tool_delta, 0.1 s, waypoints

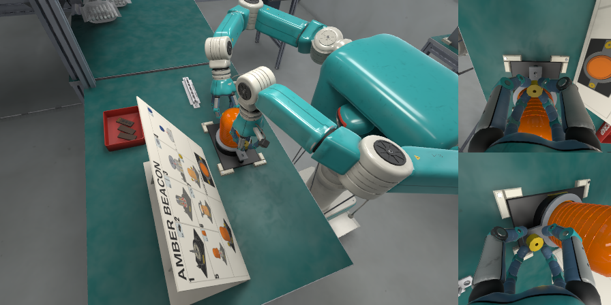R 31 589 590, 16 88 -44, -55 -29 -78, 37, tips 0 -25 123, 25 0 124, 0 25 123, -25 0 123. L 87 551 436, 1 100 0, -41 0 -91, 19, tips 0 16 122, 17 0 122, 0 -16 123, -16 0 123. Camera 1398, 6 81 59, 100 -7 0

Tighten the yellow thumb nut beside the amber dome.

R500500500501501501497t500502500i497500499m500498500r503500499 L500500500500500500486t500493497i494502498m501509496r507502497
